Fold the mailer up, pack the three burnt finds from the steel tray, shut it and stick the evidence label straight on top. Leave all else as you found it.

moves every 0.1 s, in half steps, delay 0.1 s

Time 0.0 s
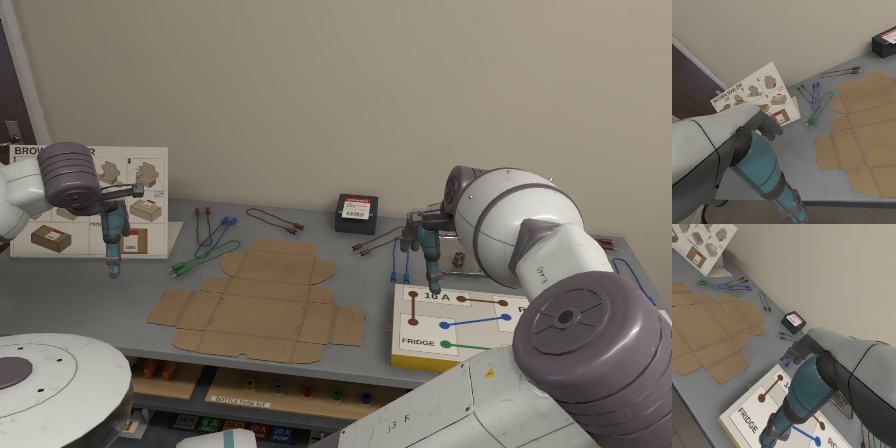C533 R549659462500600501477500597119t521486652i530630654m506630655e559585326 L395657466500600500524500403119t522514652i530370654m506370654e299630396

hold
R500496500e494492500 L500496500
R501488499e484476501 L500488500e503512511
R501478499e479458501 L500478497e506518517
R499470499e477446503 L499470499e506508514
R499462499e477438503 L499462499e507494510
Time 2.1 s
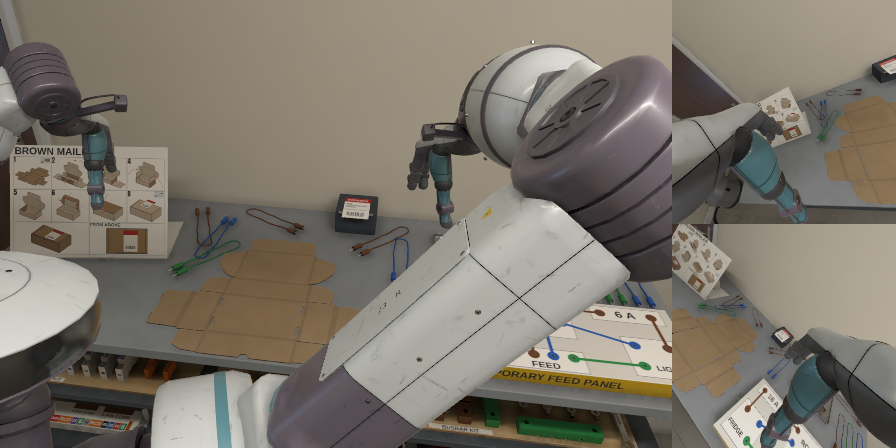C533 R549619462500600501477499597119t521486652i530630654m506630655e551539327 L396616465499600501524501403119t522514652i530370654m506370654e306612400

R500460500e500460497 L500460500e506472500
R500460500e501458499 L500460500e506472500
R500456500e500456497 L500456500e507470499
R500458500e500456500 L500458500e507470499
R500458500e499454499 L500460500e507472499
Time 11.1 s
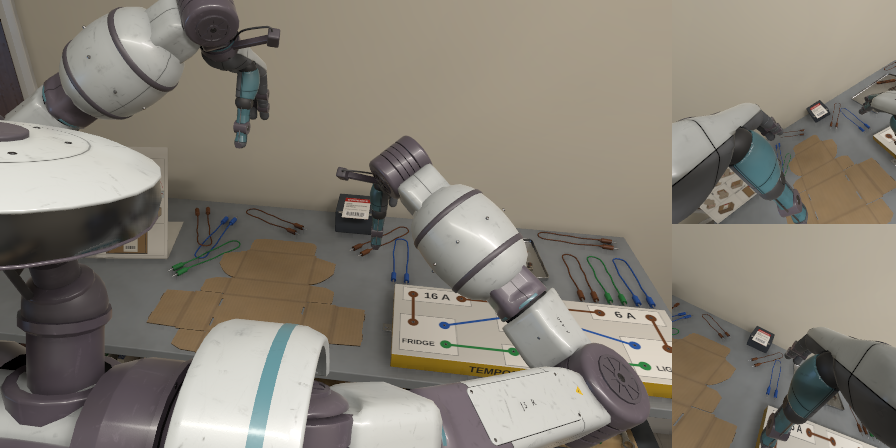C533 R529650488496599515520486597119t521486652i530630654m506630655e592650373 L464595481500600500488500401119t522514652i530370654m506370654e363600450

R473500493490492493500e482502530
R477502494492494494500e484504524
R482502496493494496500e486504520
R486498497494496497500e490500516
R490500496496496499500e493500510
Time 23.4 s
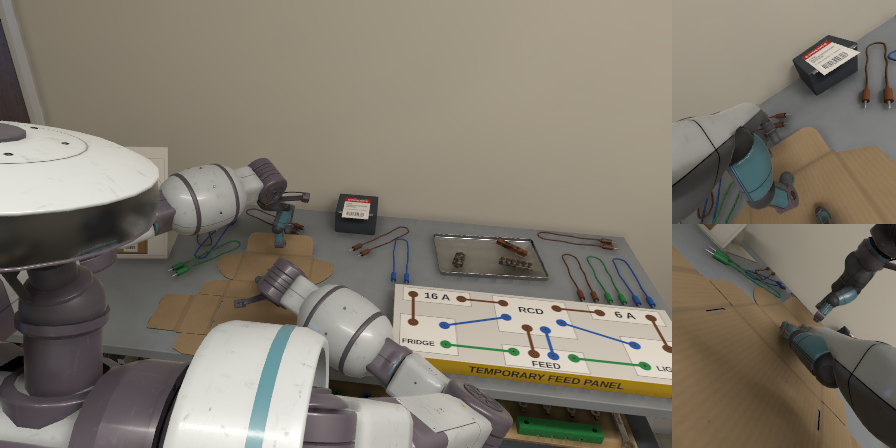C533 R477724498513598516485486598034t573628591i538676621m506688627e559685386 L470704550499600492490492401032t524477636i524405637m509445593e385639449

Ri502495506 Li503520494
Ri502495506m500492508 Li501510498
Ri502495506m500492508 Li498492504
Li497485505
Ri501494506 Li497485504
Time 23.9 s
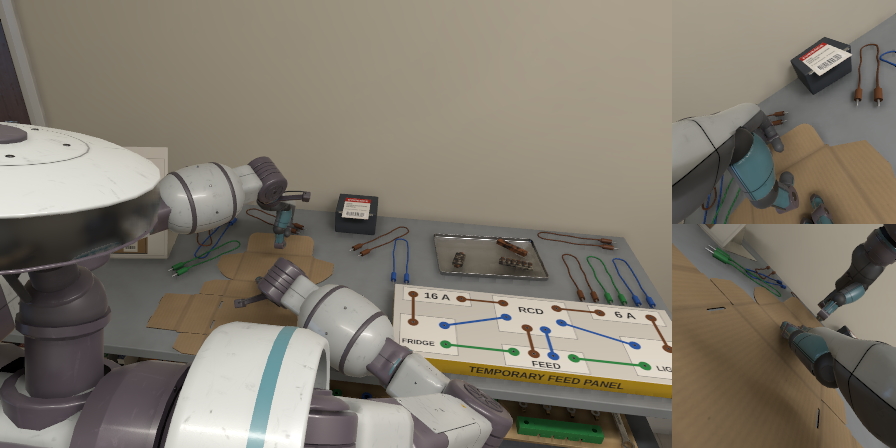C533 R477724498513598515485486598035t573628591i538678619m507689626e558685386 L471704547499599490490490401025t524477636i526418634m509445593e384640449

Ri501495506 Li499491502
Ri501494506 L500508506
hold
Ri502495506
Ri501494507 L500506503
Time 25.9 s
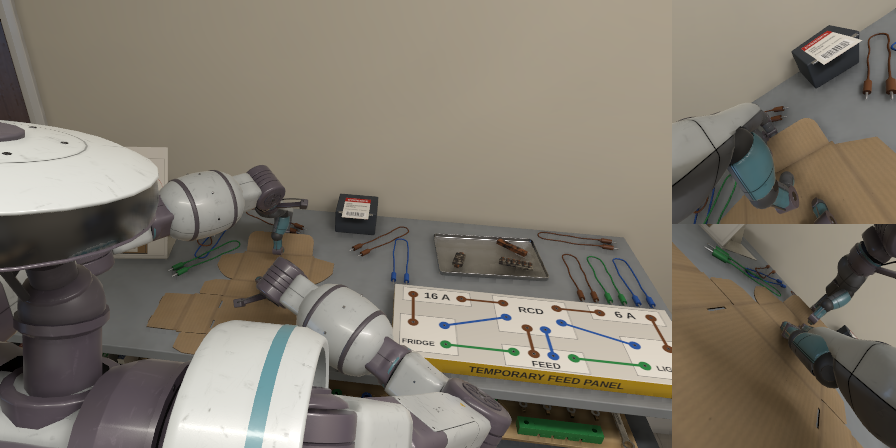C533 R477724498514598515486487598036t573628591i538678618m506690625e558684386 L469710549499599490491490401034t524477636i524401639m508445594e386642448

L499480456480500500500i500508498m500501499e483488503
Rm500490510 L499488453472500500500i500511497
Ri501493508 L497498452467500501500i501511497
L497504455466500503500i501510497m500499501
L499510462472500503500i501509498
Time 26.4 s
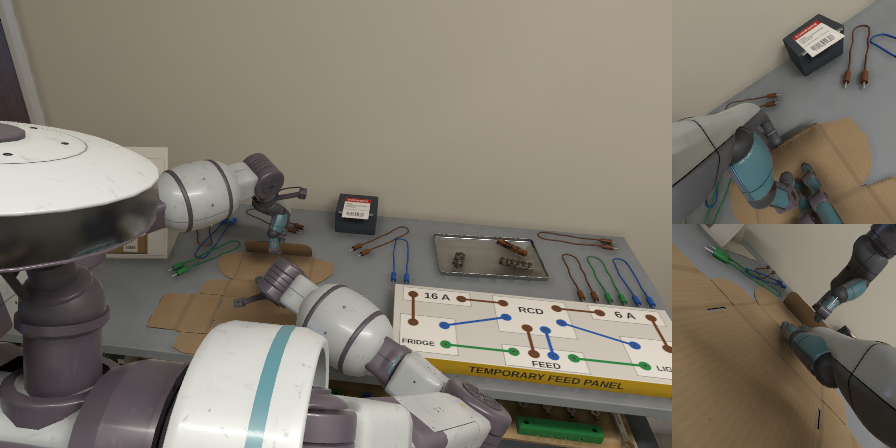C533 R477724499513598515485487598035t573628591i537677619m506689626e558685386 L468705536498595470492470405032t524477636i524405637m508446593e382640449

L500518472482500501500
L499516484493500501500
L494502497507500499500i499501501
R506526500 L494486508516500499500i499499501
R506516500i501492508 L496474518521500499500i499497501
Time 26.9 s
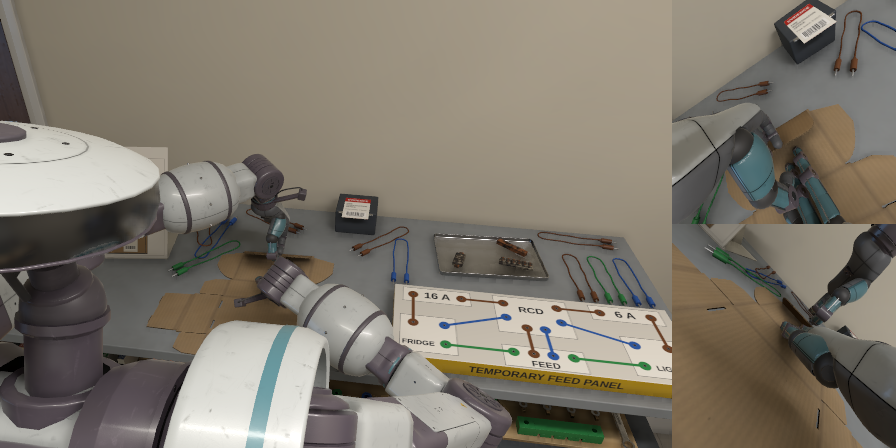C533 R477724498513598515485487598035t573628591i538678619m506690625e558684386 L467705530497594467492467406028t524477636i525412636m508446593e379641448

R507500499e496476530 L506464525521500499500i499496501e479480504
R510476496480500497500 L511462531516500499500i499496501
R514454494483498497500m500492509 L518462533510500499500i499497501
R517440491487496499500i500496504m500495506 L528472528
R528428486i499505495m500504497 L533476524i500499500
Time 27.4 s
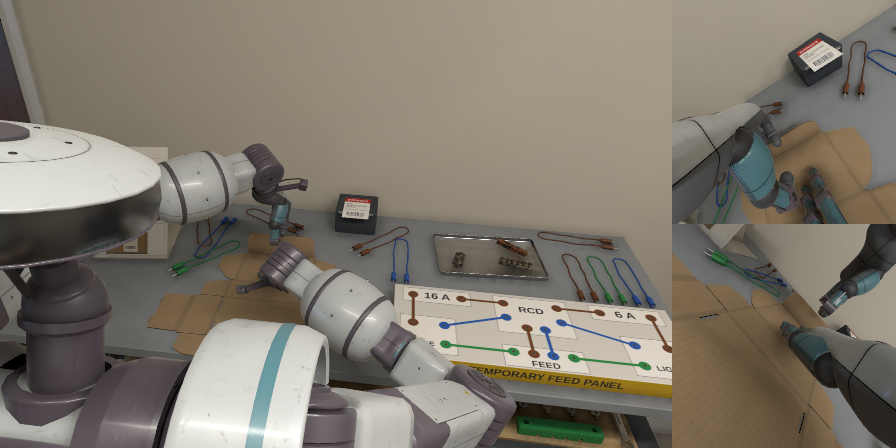C533 R480715497515599508483495598027t573628591i538670627m507681636e561678390 L471695538499598479492479403031t524477636i524407637m508446593e381636450

R552426473i499507493m500507493 L534484523
R571434466497502506500e564460467 L528490520
R575450465496506521500i500503497m500504495 L517496508
R571468463494512537500m500503496 L504500501
R561484465493514547500
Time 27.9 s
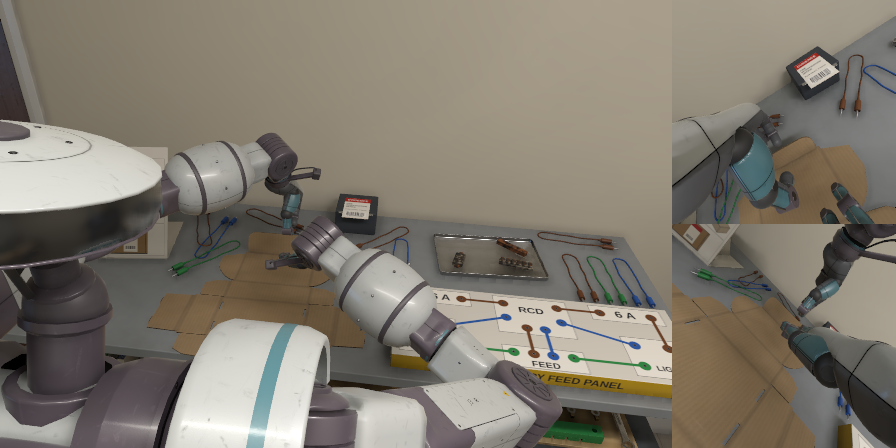C533 R494700490505600505486495599034t573628591i538677620m507688628e573671383 L476692542499598479492479403031t524477636i524406637m508446593e389633450

R557492466494516554500
R555498467493518558500
R555498467493518558500
R554500466493518558500e545490401
R542500472496516547500
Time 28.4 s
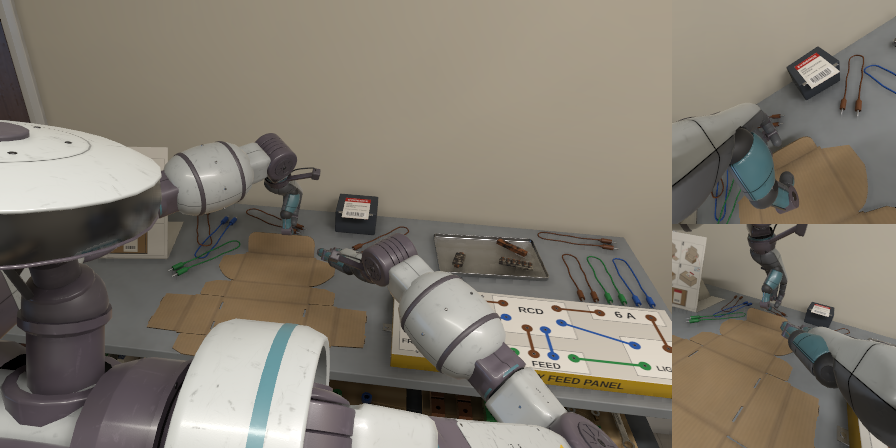C533 R508697479452588504505498600035t573628591i538677620m507690626e590670353 L476692542499598479492479403031t524477636i524406637m508446593e389633450

R523502486497508525500
hold
hold
hold
hold
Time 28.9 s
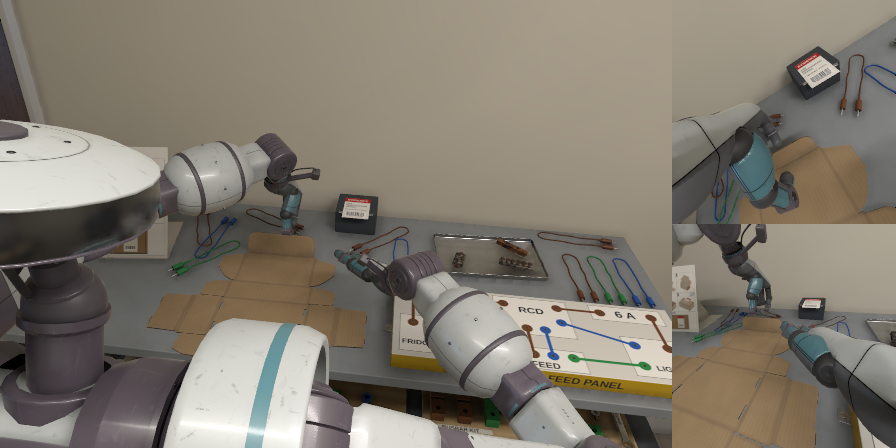C533 R510697478443582505509500600035t573628591i538677620m507690626e592670348 L476692542499598479492479403031t524477636i524406637m508446593e389633450

hold
R501500499 L503498497
R501502499 L501498496
L501498496
hold
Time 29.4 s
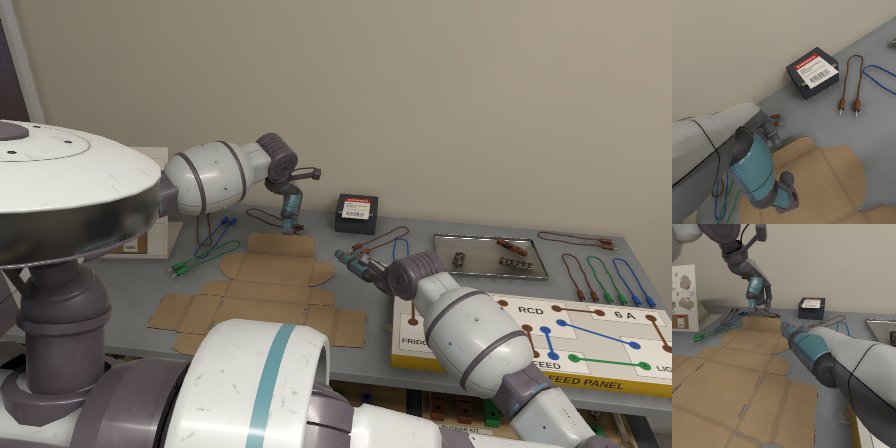C533 R511697478443582505509500600035t573628591i538677620m506690626e593669347 L476692541499598479492479403031t524477636i524406637m508446593e389633450

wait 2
Rt509494504i498496505m500495506
Rt526468520i492483516m499458527
Rt521433543i487467526m499396519
Rt485403554i488467523m501382474
Rt430392541i492471516m503418440
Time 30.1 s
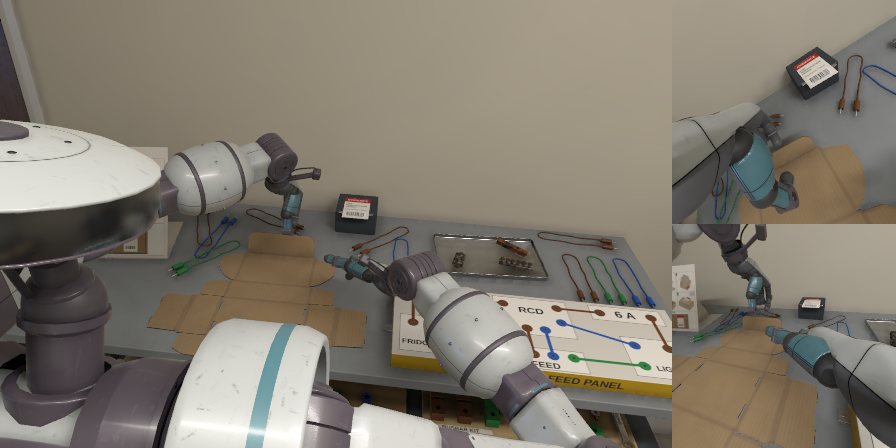C533 R511697478443582505508500600029t598582623i527653641m505609654e593669347 L476692541499598479492479403031t524477636i524406637m508446593e389633450

Rt430423518i497482508m502469450
Rt454462501i499490504
Rt485486496m501498494
Rt494495498
Li500499501
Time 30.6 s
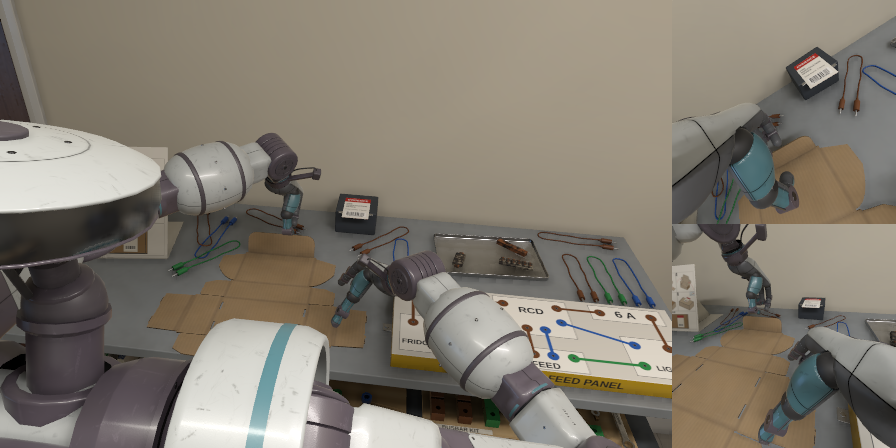C533 R511697478443582505509500600084t524487652i522630653m508554593e593669347 L476692541499598479492479403031t524477636i524406637m508446593e389633450

Lt501504506i500494508m500500508
Lt500515514i501482515m499490532
Lt501526516i503472514m498458554
Lt498530509i505477507m498430548
Li503489502m499438525
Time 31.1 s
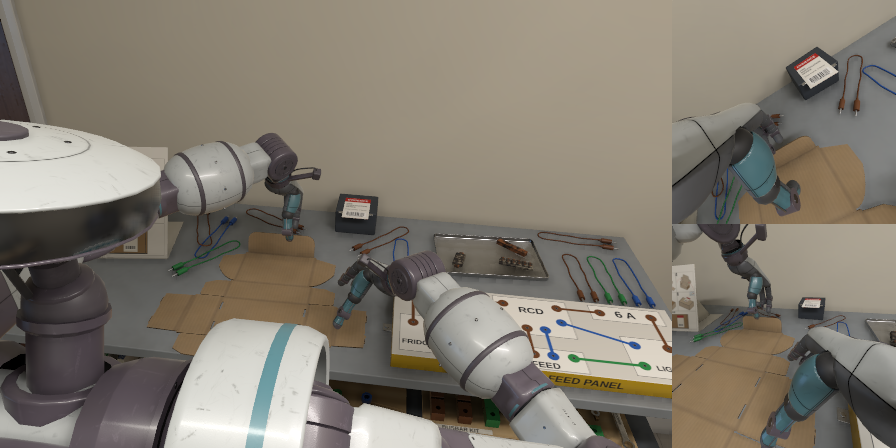C533 R511697478443582505509500600085t521486652i522629653m509554593e593669347 L476692541499598479492479403078t524499652i526380654m507421641e389633450

Lt498509499i503497501
Lt499503499i502496499m500487500
hold
Rt500505502i500498501 L501500501t499498501i501500500m500503500
Rt500509502i500495502 L501502504t499494501i500503500
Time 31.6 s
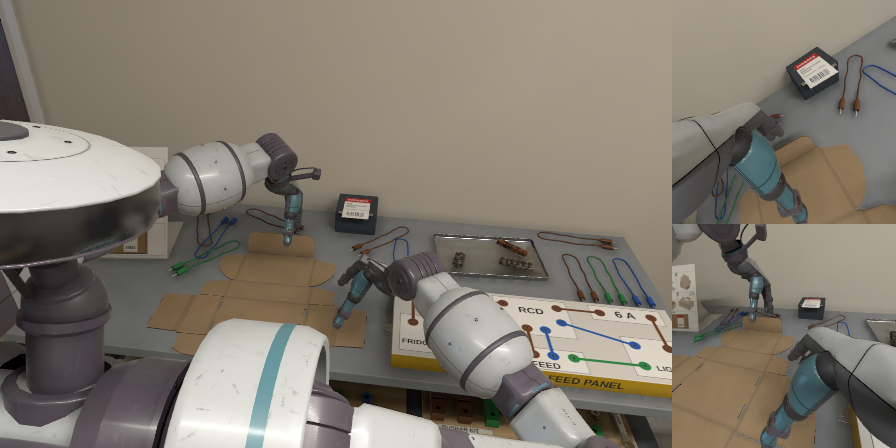C533 R511697478443582505509500600085t521486652i522629653m509554593e593669347 L476692541499598479492479403119t522513652i530374655m506370655e389633450

Rt500512501i499492501 L501502507500502500500t500491501i500502500
Rt500511500i499490501 L503504508t500495501m500505500
Ri499491500 L503504508t500497500i500496498
Ri500493499 L503504508t500499500i500495498m500505500
Rt500502498i500493499 L503502508i500491497m500505500
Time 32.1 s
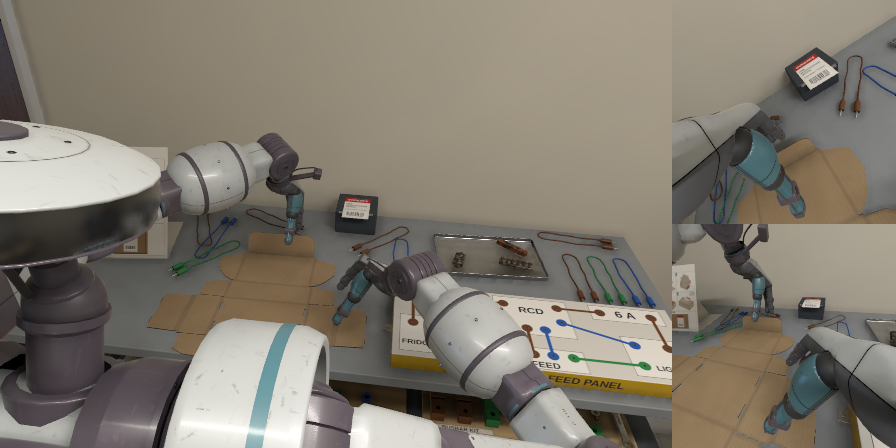C533 R511697478443582505509500600062t521502654i521614655m509554593e593670347 L477693543498598479491479403104t522505654i529382657m506378655e391633450

Rt500505500i500492500 L504502507t500498499m500505500
Rt500505500i500496500 L501504507t500496500m500505500
Rt500505500i500497500 L503504508501502501500t500495500m500505500
Rt500504500 L503504508t500495500m500505500
Ri501498500 L503504508t500495500m500505500
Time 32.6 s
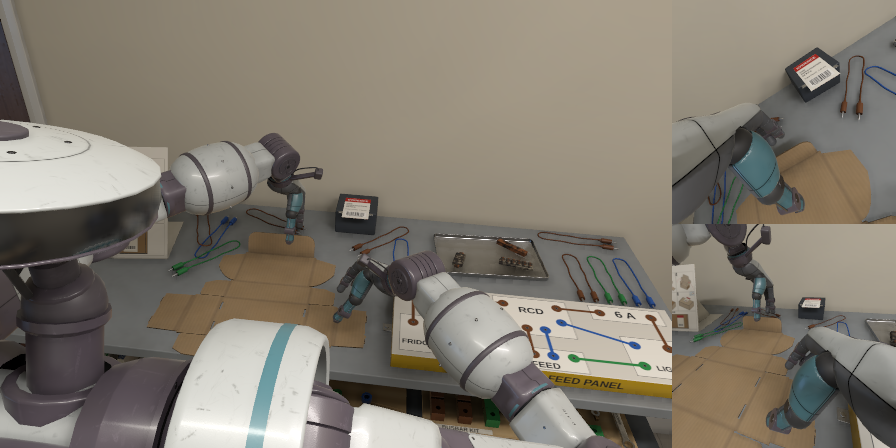C533 R511697478443582505509500600052t521508653i521606655m509554593e593669347 L478693546498598479490479403098t522500653i529378656m506386655e395633450

Rt499500500i500501500 L501504507t500495500m500505500
Rt500501500i500499500 L503504506t500495500m500505500
Rt500506500i500494500m500500498 L504504507t500495500m500505500
Rt501500500i500501500m500500499 L504504507t500496500m500505500
Rt500499500i500501500m500500501 L501504507t500496500m500505500
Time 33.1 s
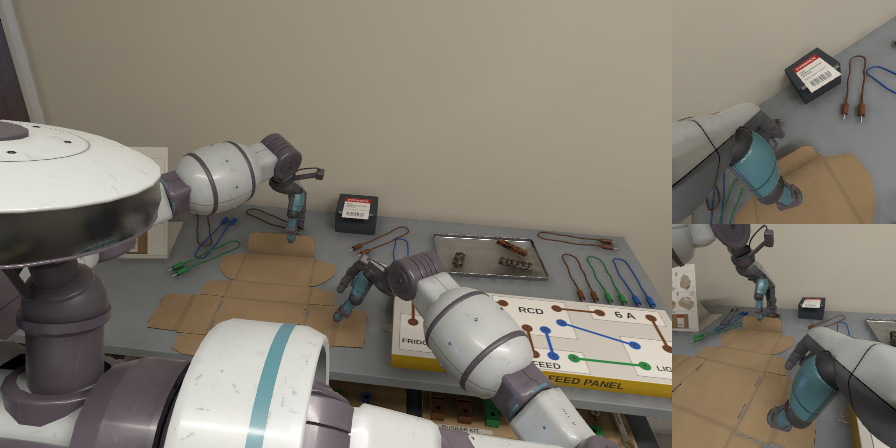C533 R511697478443582505509500600046t521512653i521602655m509554592e593669347 L479694547498598479490479403086t522493653i529378656m506394655e398633450

Rt500498500i500503500 L500506506t500496500m500505500
L501508504500502500500t500496500m500505500
L500510503t500496500m500505500
L501512501t500496500m500505500
L500512500m500505500
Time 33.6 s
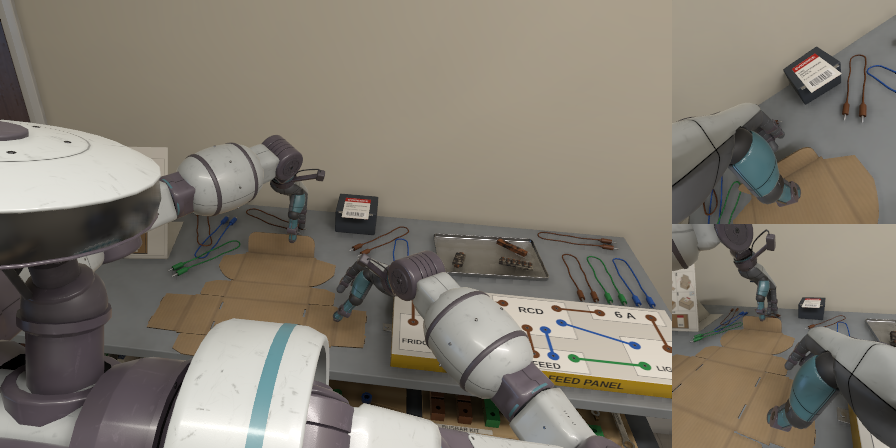C533 R511697478443582505509500600049t521510653i521605655m509554593e593669347 L479696549497598479490479403077t522487653i529378656m506402655e399634450

L500512500t500497500m500505500
L500512500t500497500m500505500
L501512499t500497500m500505500
L500512500t500497500m500505500
L500514500t500497500m500505500
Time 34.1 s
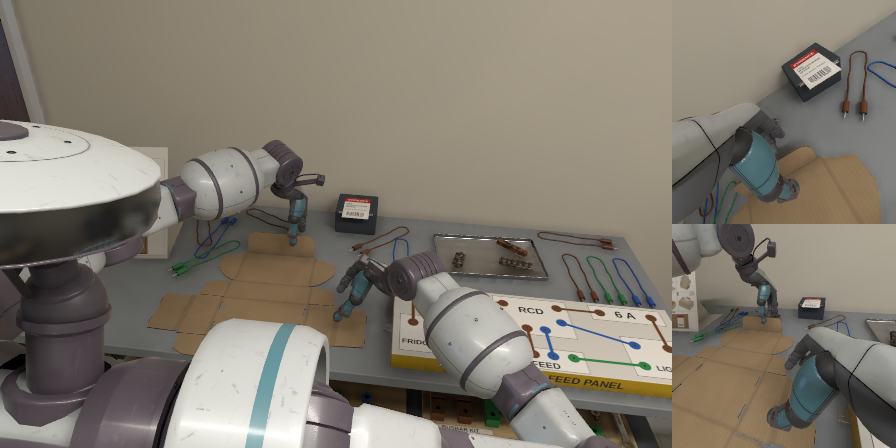C533 R511697478443582505509500600049t521510653i521605655m509554593e593670347 L479699549497598479489479403069t522483653i529378656m506409655e400635449

L500514500m499505500
L500512500t500497500m499505500e499500501
L500512500m500505500e499498501
L500512500t500497500m500505500e501502499
L500512500m500505500
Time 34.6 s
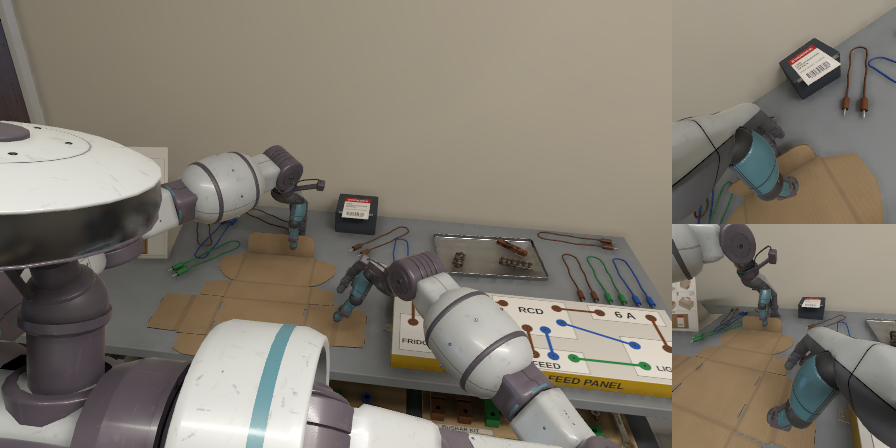C533 R511697477443582505509500600049t521510653i521605655m509554593e593670347 L479703549497598479489479403060t522479653i529378656m506418655e400636449

L500512500t500497500m500505500
L500514500m500506500
L500510500t500497500m500506500
Lm500506500
Lt500497500m500506500
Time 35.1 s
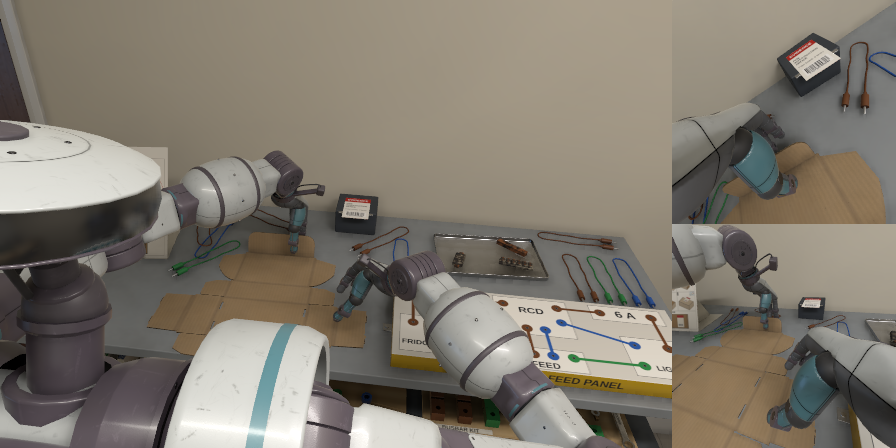C533 R511697478443582505509500600049t521510653i521605655m509554593e593670347 L479706549497598479489479403052t522475653i529378656m506427655e401637449

Lt500497500m500506500
Lt500497500m500506499
Lt499497500m500505499
Lt499497500
L499500501t500497500
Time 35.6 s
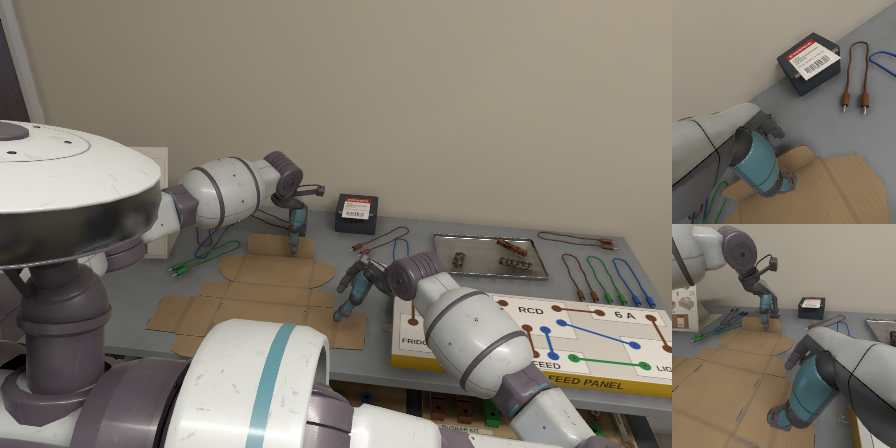C533 R511697478443582505509500600049t521510653i521605655m509554593e593670347 L479706549497598479489479403045t522471653i529378656m506434654e401637449

Lt500496500
hold
R499500501 Lt500496500
Lt500496500
hold
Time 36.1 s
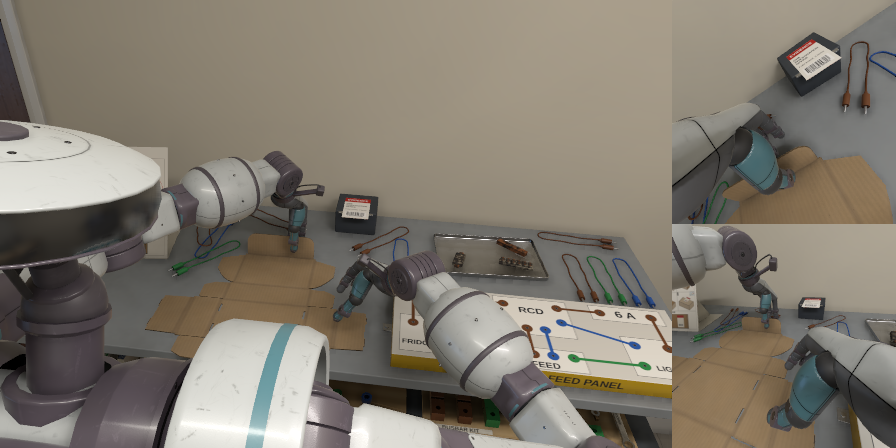C533 R511697478443582505509500600049t521510653i521605655m509554593e593670347 L479706549497598479489479403039t521466653i529378656m506436654e401637449

Lt500497500
Lt500497500
Lt500497500
Lt500497500
Lt500497500
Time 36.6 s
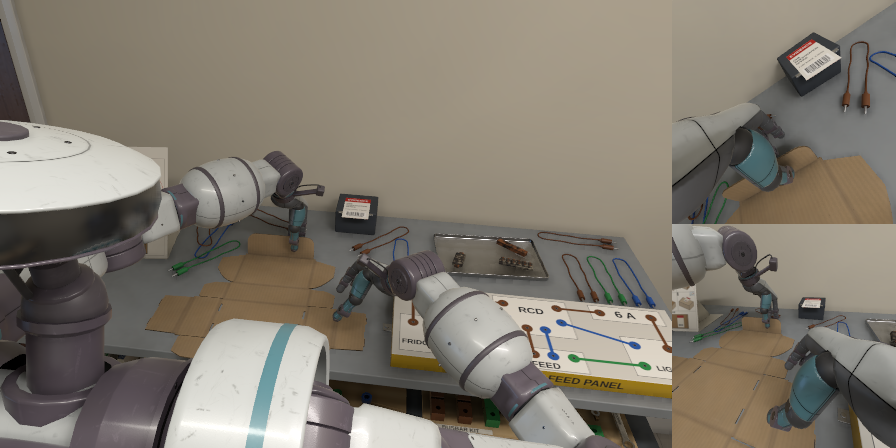C533 R510697478443582505509500600049t521510653i521605655m509554593e593670347 L479706549497598479489479403034t522461653i529378656m506436654e401637449

Lt500497500
Lt500497500
Lt499497500
Lt499497500
Lt500496498i500497499m500502499
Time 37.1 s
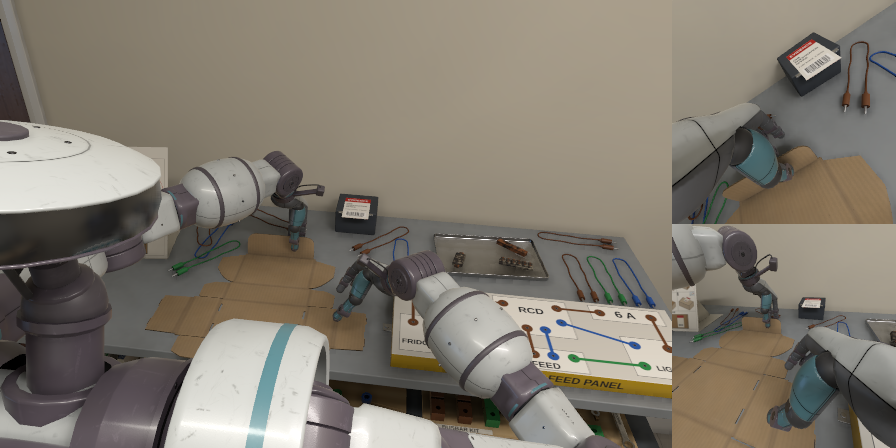C533 R510697478443582505509500600049t521510653i521605655m509554593e593670347 L479706549497598479489479403030t522458654i529378656m506435654e401637449

Lt501491496i500502500m501504498
Lt502486495i500505501m501506497
Lt501488496
Li500499500
Lt501491497m500507497
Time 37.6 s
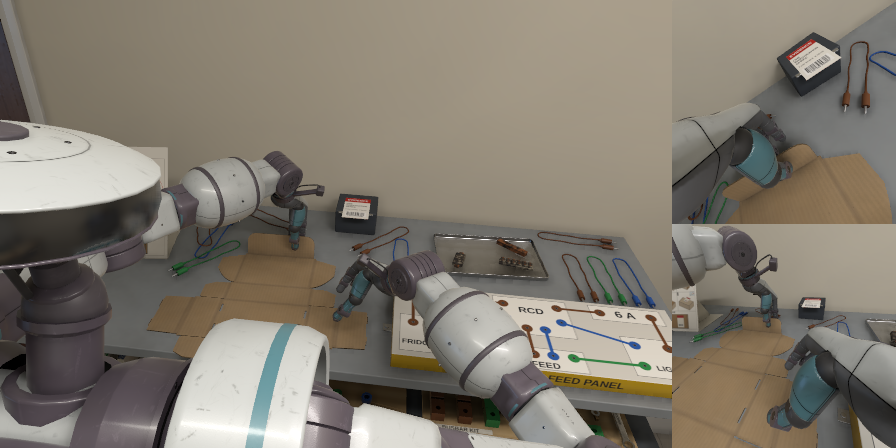C533 R510697478443582505509500600049t521510653i521605655m509554593e593670347 L479706549497598479489479403022t522453652i529388658m506435654e401637449

Li501496499
Li501509501
Li503510502
Li503510501
Li502510501
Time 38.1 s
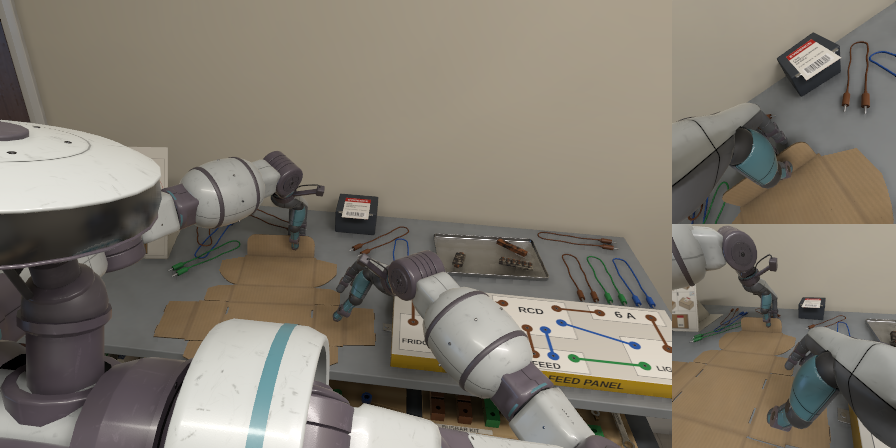C533 R510697478443582505509500600049t521510653i521605655m509554593e593670347 L479706549497598479489479403017t522453652i531396659m506436654e401637449

Li501510500
Li500510500
Li499510499
Li499510499
hold
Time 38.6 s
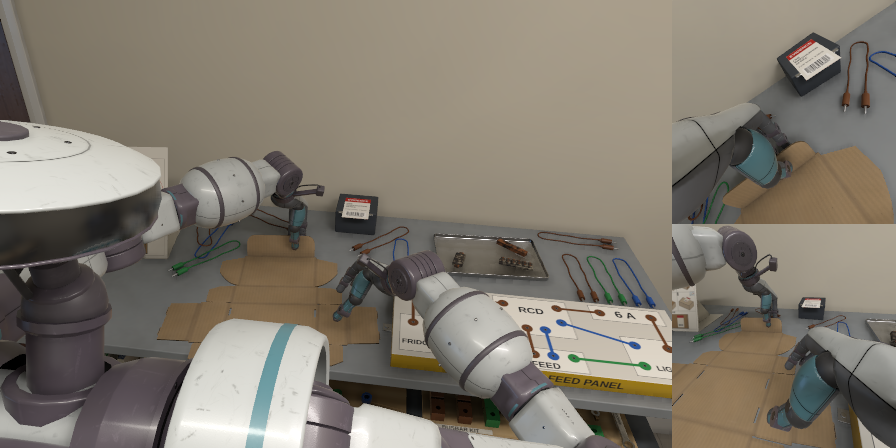C533 R510697478443582505509500600049t521510653i521605655m509554593e593670347 L479706549497598479489479403008t522453652i532412659m506436654e401637449

hold
Lt499506502i498518496m501500500
Lt499500500i498521494m500502499
Lt500493498i498520494m500504499
Lt501486495i499513495m500505498
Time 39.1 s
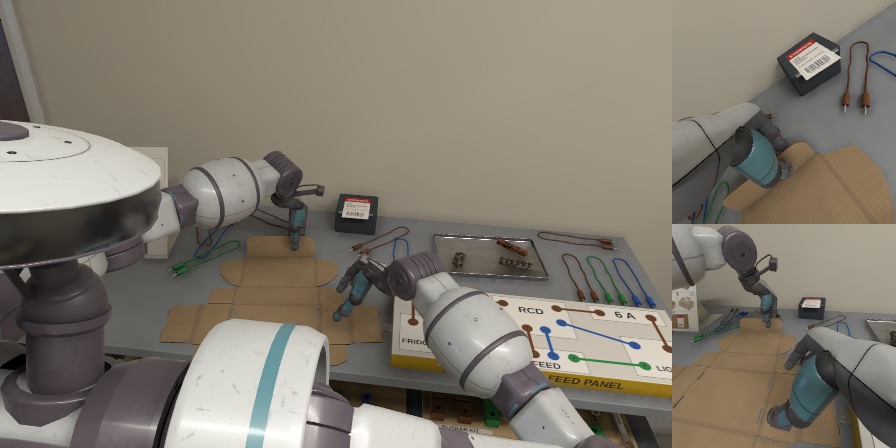C533 R510697478443582505509500600049t521510653i521605655m509554593e593670347 L479706549497598479489479403000t522455652i530434654m506436654e401637449

Li500509497
Lt502486495i500509497
L499498501m501504498
R492504503500502500500 L496488501506502500500
R483510509 L492478503508504500500
R479514510 L487476504508506500500
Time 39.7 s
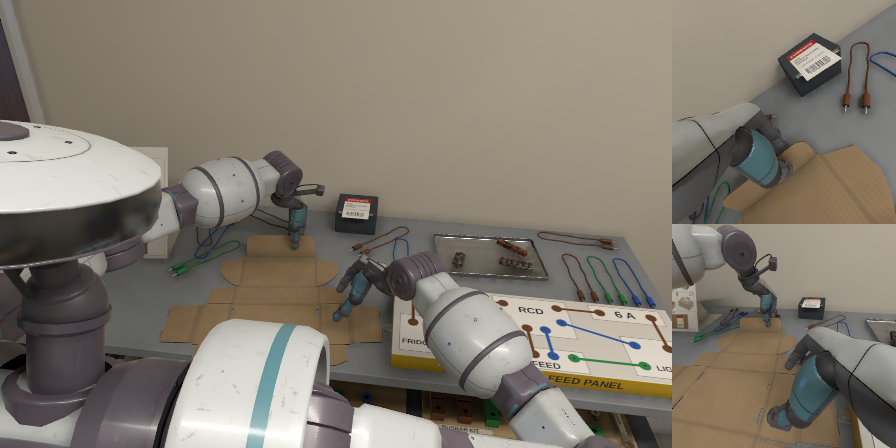C533 R510697478443582505509500600049t521510653i521605655m509554593e592670348 L479705549497598481489480403000t522454652i530434654m506437654e399637449

R479514510500502500500 L484478507508508500500
R479514510 L484484510507510499500
R479514510500502500500 L483488514504512499500
R480512511501502499500 L480492517503512500500
R479514510501502499500 L482496518500512500500
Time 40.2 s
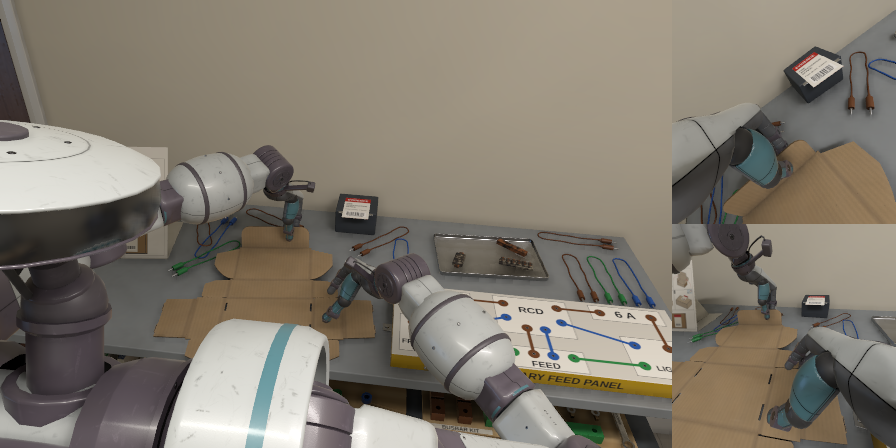C533 R504701481443582506511500599049t521510653i521605655m509554593e587676352 L474700552496599488480488403000t523454652i530434655m506437654e391636450

R480514509500502500500 L479500518500510500500
R480514509500502500500 L479500518500510500500
R480514511500502500500 L479500518500508500500
R482512510 L480500517501508499500
R487508504500502500500 L489500511
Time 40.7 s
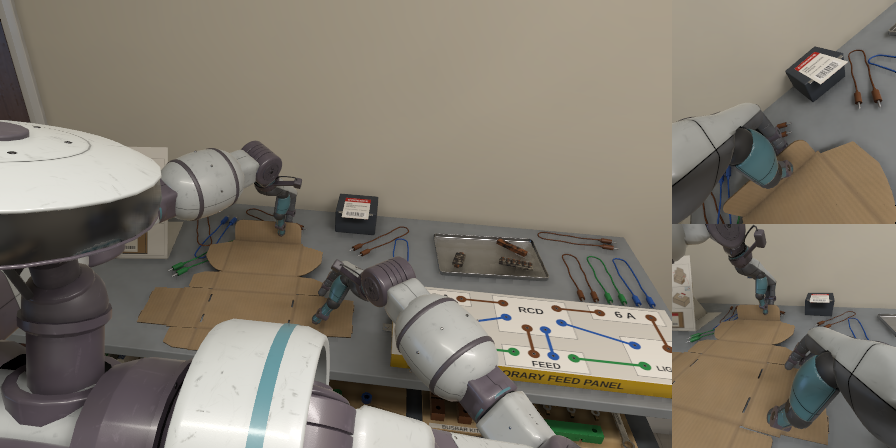C533 R498705484443582507512500599049t521510653i521605655m509554593e583680355 L469699557495599489472488405000t523454652i530434655m506437654e391636450

R496502501
L500498500
hold
hold
hold
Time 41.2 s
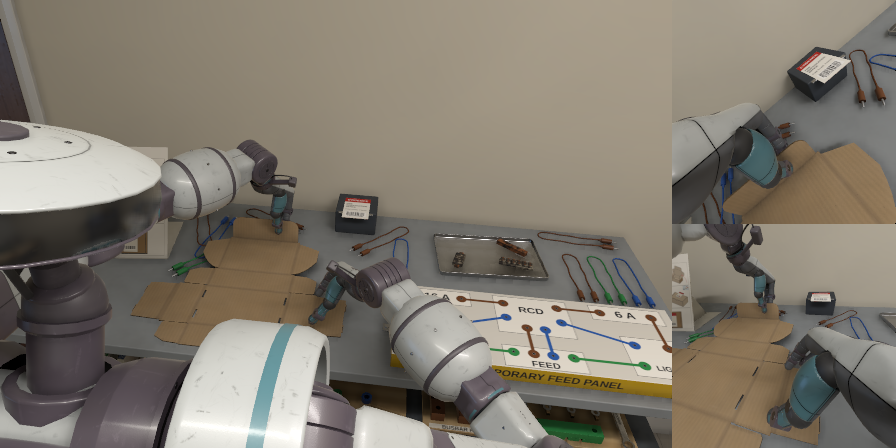C533 R497705484443582507513500599049t521510653i521605655m509554593e582680355 L467700558496599489470488405000t523454652i530434655m506437654e390636450

R504522501500498500500 L500500500
R508544500
R508550500500498500500
R504540501
R500532500
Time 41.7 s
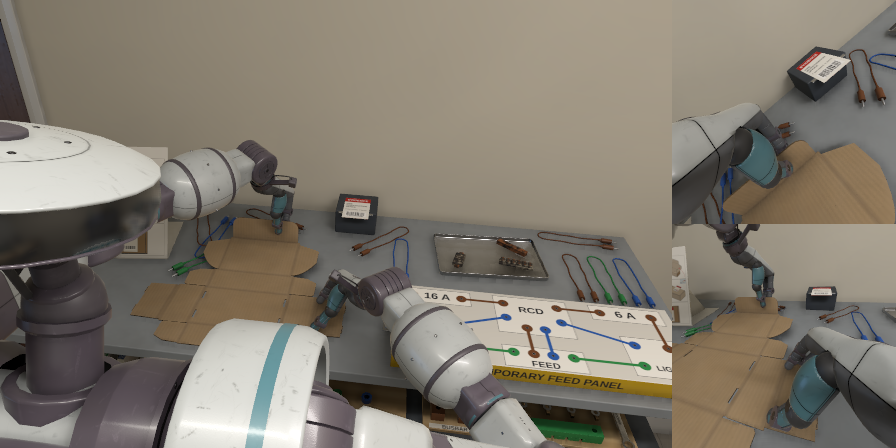C533 R499711485443582507512500599049t523510653i522605655m509554593e582682354 L467700558496599489471488405000t523454652i530434655m506437654e390636450

Rt496502500
R497530500i497501500 L501506504499500501500
Rt494502500i497501499
Rt493502500i496502499
hold
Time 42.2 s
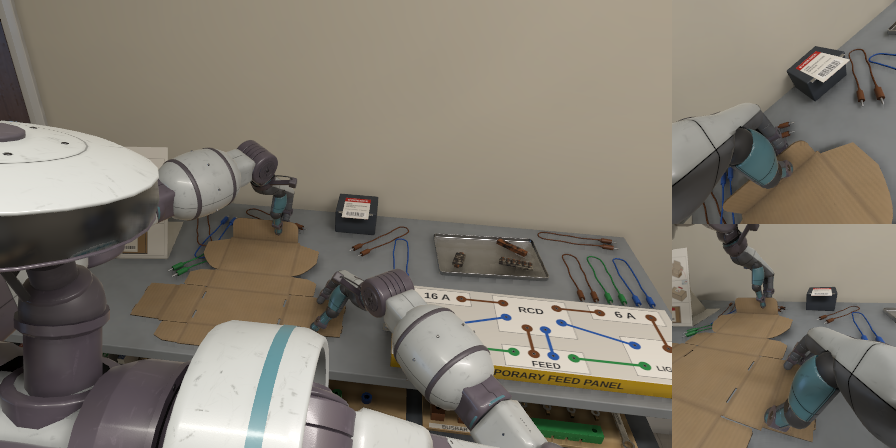C533 R499712484442581507511500599050t525509653i523605655m509554593e582682354 L467700557495599489471488405000t523454652i530434655m506437654e391636450

R497526500t492503500i496501500
Rt492503500i496501500
Rt491503500i496501500
hold
Rt491503499
Rt491503499
Rt491503499 L500498503501500501500
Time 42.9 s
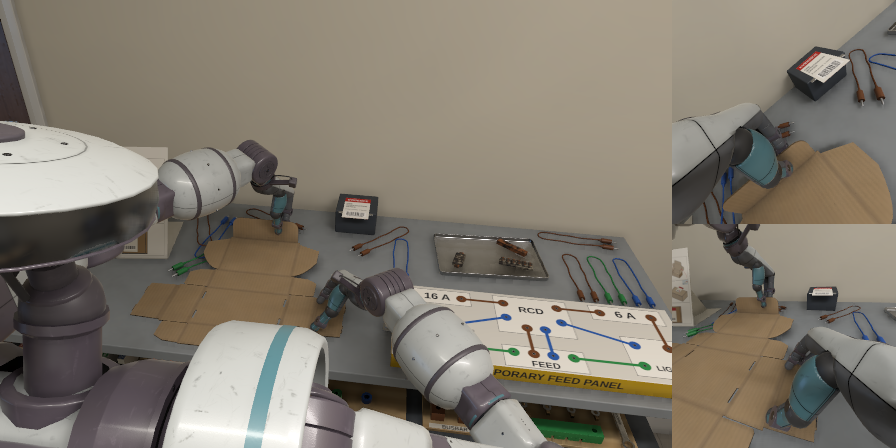C533 R499711484442581506511500599049t523510653i521605655m509554593e582682354 L467699557495599489471488405000t523454652i530434655m506437654e391636450

R500526500 L500478492508496500500e459490501
Rt490504500 L500456477518492499500e425486501
L497440466525494497500
R501524499t490504499i497502500 L496436456528498497500t501485495i499508497
Rt490504499 L496434451530500496500
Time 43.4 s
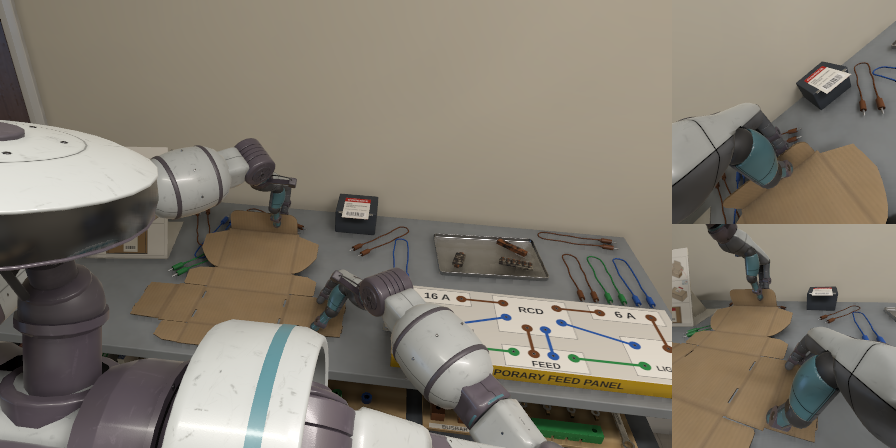C533 R498711484442581506511500599049t522510653i521606655m509554593e582682354 L467687551497600508475507403000t522454652i530434655m506437654e372634449

L496436445531500497500
L494440438531500497500e422496485
Rt490504499 L496444431531500497500e429498483
L493450422531500497500e435504480
L493454417531500497500e441510477
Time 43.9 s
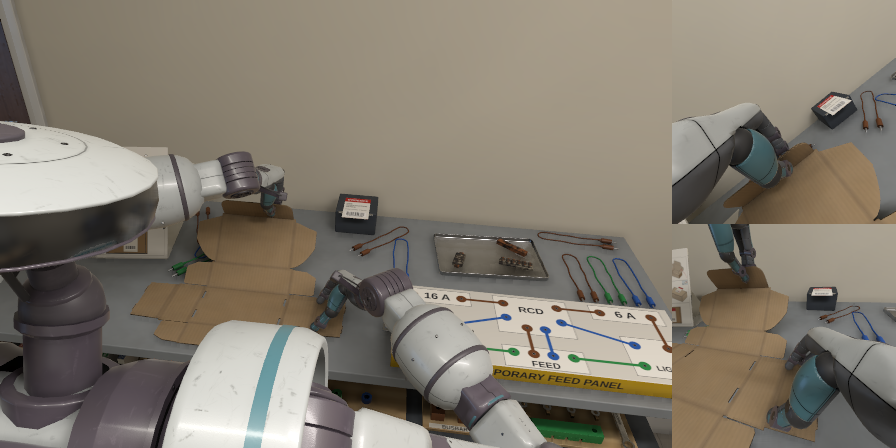C533 R498711484442581507511500599049t522510653i521606655m509554593e582682354 L465671536500594535476534409000t522454652i529434655m506437654e355634446

Ri498501499 L491464412530500496500e446516477
Rt489504499 L491472409531500497500e455520477
L491484404530500499500e460526477
L493494402530500499500e469530477
L491506401530500499500e475538477
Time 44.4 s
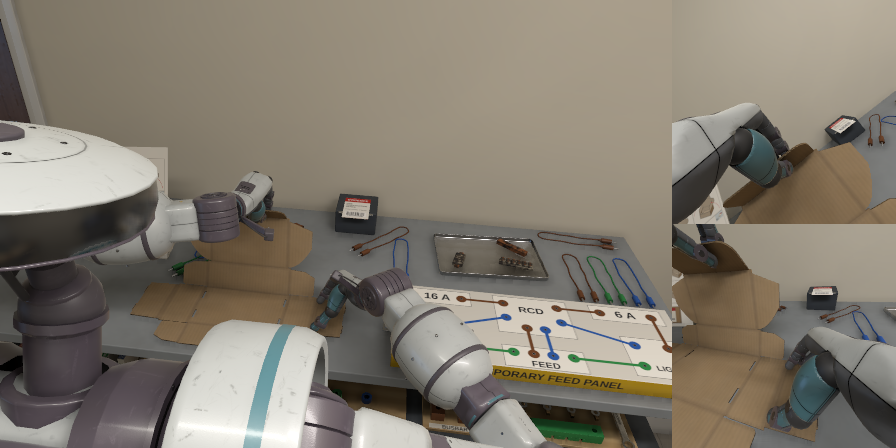C533 R498711484442581506511500599049t522510653i521606654m509554593e582682354 L462661511504578562477561424000t522454652i529434655m506437654e340638439

L491514404530498499500e480542477
Ri499500500 L493520419530498499500e489544480
L499518445523500500500e497534486
L503512500501500501500e503506500
Ri499499500 L510500555479498504500e511476514
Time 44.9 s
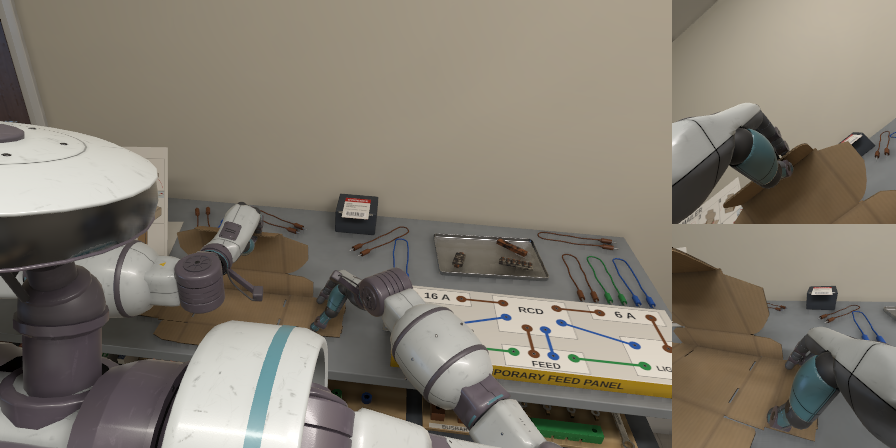C533 R498711484442581506512500599049t522511653i521606654m509554593e582682354 L460662492507561579479578441000t522454652i529434655m506437654e335648434

R503526503 L514498602465498507500e521456524
Rt490503499 L519502626458500506500e530448530
Ri499499501 L519516634455502506500e538452532
R503528500 L519528634455502506500e550458532
L519542632455500506500e562466534
